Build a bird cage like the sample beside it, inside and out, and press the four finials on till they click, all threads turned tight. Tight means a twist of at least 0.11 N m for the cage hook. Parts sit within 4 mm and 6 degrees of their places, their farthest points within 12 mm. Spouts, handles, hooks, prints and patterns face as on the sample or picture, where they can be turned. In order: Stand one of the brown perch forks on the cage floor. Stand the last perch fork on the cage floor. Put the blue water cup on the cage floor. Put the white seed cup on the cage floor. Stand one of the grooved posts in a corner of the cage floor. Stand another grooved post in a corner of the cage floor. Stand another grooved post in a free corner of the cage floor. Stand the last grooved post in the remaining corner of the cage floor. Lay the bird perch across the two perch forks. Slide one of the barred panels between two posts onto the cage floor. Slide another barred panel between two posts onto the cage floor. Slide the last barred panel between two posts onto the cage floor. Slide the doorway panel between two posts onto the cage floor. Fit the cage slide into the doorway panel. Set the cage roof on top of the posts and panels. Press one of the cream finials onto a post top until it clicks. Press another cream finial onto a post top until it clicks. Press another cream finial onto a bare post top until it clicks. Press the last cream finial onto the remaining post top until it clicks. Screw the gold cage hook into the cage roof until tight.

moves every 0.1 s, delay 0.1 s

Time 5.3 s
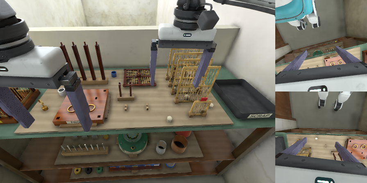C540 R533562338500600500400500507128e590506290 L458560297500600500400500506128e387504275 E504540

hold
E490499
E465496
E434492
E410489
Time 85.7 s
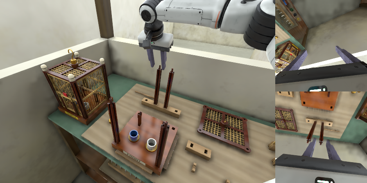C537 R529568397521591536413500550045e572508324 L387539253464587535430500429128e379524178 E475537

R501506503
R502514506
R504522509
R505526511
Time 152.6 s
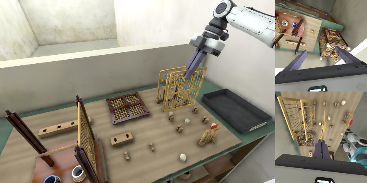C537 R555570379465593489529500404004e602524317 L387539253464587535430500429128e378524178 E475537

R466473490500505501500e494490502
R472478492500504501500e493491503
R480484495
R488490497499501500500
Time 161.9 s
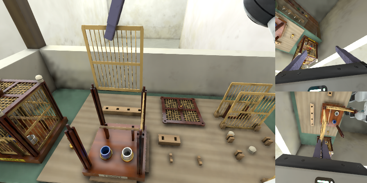C537 R481524357462593503490499401004e563496319 L387539253464587535430500429128e378524178 E475537

R500504500500503500500
R500506500500502500500
R500507500500499500500
R500510500500497500500
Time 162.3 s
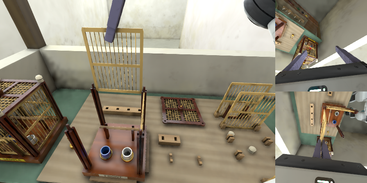C537 R481526357462593503489499401004e564497319 L387539253464587535430500429128e378524178 E475537

R500511500500497500500
R500512500500500500500
R500512500500502500500
R500512500500503500500
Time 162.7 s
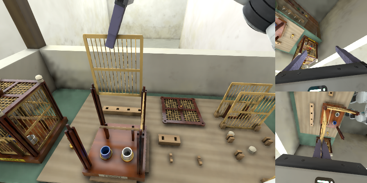C537 R481531357462593502492499400004e565500321 L387539253464587535430500429128e378524178 E475537

R501512500500503500500e506501500
R501513500499501500500
R500512500500498500500
R500516500
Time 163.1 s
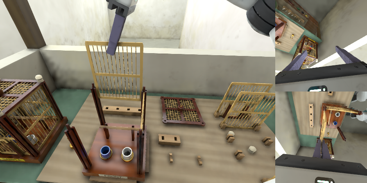C537 R481536357462593503489499401004e568501321 L387539253464587535430500429128e378524178 E475537

R500520500
R500528500
R500535500
R501539500e509514505
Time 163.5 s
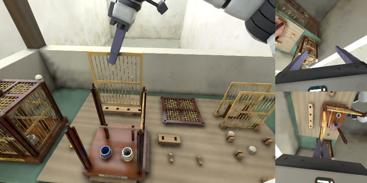C537 R481544357462593503491500400004e571505323 L387539253464587535430500429128e378524178 E475537

R501540500499499500500e508513504
R500540500e507515504
R500540500e506516504
R501536500
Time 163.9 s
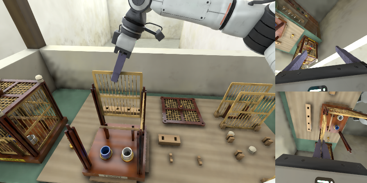C537 R481564357462593502491499400004e574512325 L387539253464587535430500429128e378524178 E475537

R500529500
R501522500
R501517500
R500513500
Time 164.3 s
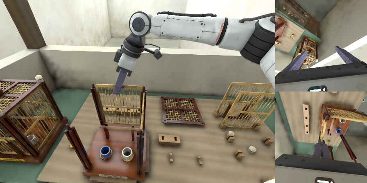C537 R481578357462593502491499400004e576518326 L387539253464587535430500429128e379524178 E475537

R500511500
R500506500
hold
hold
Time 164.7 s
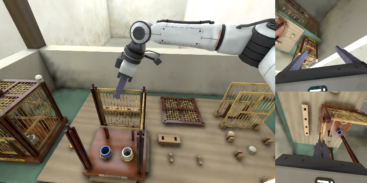C537 R481582357462593502491499400004e576520327 L387539253464587535430500429128e378524178 E475537

hold
R500502500500500500524
hold
hold
hold
